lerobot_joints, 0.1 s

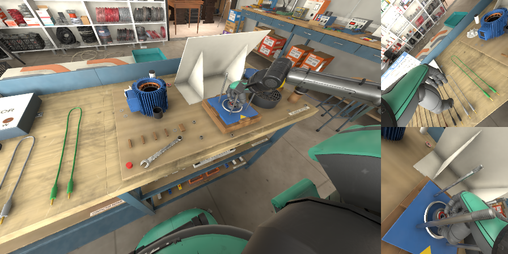R joints 84 100 -82 126 62 -53 34, 444 -403 63, 2 -12 -99, 100 1 2, 2, tips 17 34 106, 18 60 107, 6 43 74, -10 40 66, -21 39 60. L joints 96 97 -51 129 99 -85 25, 377 326 275, 0 0 -100, -98 18 0, 40, tips 15 -19 124, 21 -74 126, 4 -75 125, -12 -75 122, -27 -77 109. Torso joints 230. Base. Head -25 43. Camera 134 -33 416, 56 -31 -77, -41 -91 6
{"right_j1.pos": 83.7, "right_j2.pos": 99.6, "right_j3.pos": -82.3, "right_j4.pos": 125.6, "right_j5.pos": 61.9, "right_j6.pos": -53.3, "right_j7.pos": 33.7, "right_grip.pos": 2, "right_thumb_x.pos": 17.3, "right_thumb_y.pos": 34.2, "right_thumb_z.pos": 106.0, "right_index_x.pos": 18.3, "right_index_y.pos": 59.5, "right_index_z.pos": 106.9, "right_middle_x.pos": 6.2, "right_middle_y.pos": 43.4, "right_middle_z.pos": 74.5, "right_ring_x.pos": -9.8, "right_ring_y.pos": 40.3, "right_ring_z.pos": 66.4, "right_little_x.pos": -21.5, "right_little_y.pos": 39.0, "right_little_z.pos": 60.0, "left_j1.pos": 96.0, "left_j2.pos": 96.8, "left_j3.pos": -50.9, "left_j4.pos": 128.7, "left_j5.pos": 99.1, "left_j6.pos": -84.7, "left_j7.pos": 24.6, "left_grip.pos": 42, "left_thumb_x.pos": 15.1, "left_thumb_y.pos": -19.5, "left_thumb_z.pos": 124.5, "left_index_x.pos": 20.9, "left_index_y.pos": -74.0, "left_index_z.pos": 125.6, "left_middle_x.pos": 4.1, "left_middle_y.pos": -74.8, "left_middle_z.pos": 125.0, "left_ring_x.pos": -12.4, "left_ring_y.pos": -75.0, "left_ring_z.pos": 121.7, "left_little_x.pos": -27.4, "left_little_y.pos": -76.8, "left_little_z.pos": 109.1, "t1.pos": 229.6, "forward.pos": 0.0, "left.pos": 0.0, "turn_left.pos": 0.0, "pan.pos": -24.7, "tilt.pos": 42.9}

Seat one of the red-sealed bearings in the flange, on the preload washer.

{"right_j1.pos": 84.9, "right_j2.pos": 99.9, "right_j3.pos": -79.7, "right_j4.pos": 126.0, "right_j5.pos": 65.1, "right_j6.pos": -56.7, "right_j7.pos": 31.8, "right_grip.pos": 10, "right_thumb_x.pos": 18.0, "right_thumb_y.pos": 30.1, "right_thumb_z.pos": 109.4, "right_index_x.pos": 16.5, "right_index_y.pos": 63.7, "right_index_z.pos": 111.4, "right_middle_x.pos": 6.3, "right_middle_y.pos": 43.5, "right_middle_z.pos": 75.0, "right_ring_x.pos": -10.6, "right_ring_y.pos": 40.2, "right_ring_z.pos": 66.1, "right_little_x.pos": -21.0, "right_little_y.pos": 38.8, "right_little_z.pos": 60.4, "left_j1.pos": 96.1, "left_j2.pos": 96.8, "left_j3.pos": -50.8, "left_j4.pos": 128.6, "left_j5.pos": 99.2, "left_j6.pos": -84.8, "left_j7.pos": 24.6, "left_grip.pos": 42, "left_thumb_x.pos": 15.2, "left_thumb_y.pos": -19.2, "left_thumb_z.pos": 124.5, "left_index_x.pos": 20.9, "left_index_y.pos": -74.1, "left_index_z.pos": 125.7, "left_middle_x.pos": 4.1, "left_middle_y.pos": -74.9, "left_middle_z.pos": 124.9, "left_ring_x.pos": -12.4, "left_ring_y.pos": -74.8, "left_ring_z.pos": 121.7, "left_little_x.pos": -27.3, "left_little_y.pos": -76.8, "left_little_z.pos": 109.1, "t1.pos": 229.3, "forward.pos": 0.1, "left.pos": -0.2, "turn_left.pos": 0.0, "pan.pos": -24.7, "tilt.pos": 42.9}
